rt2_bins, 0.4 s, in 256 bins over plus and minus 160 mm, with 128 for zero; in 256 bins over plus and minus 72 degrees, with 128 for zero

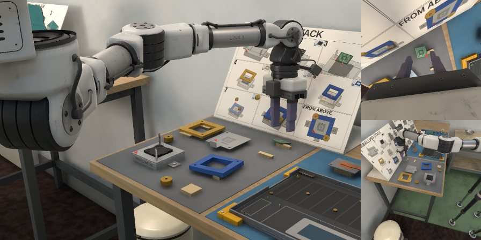R 834 248 52, -7 -8 -99, 9 -99 7, 46. Base. Camera 189 -650 471, 36 87 -34, 92 -40 -5

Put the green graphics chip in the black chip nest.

0 129 126 107 128 128 129 148 128 128 128
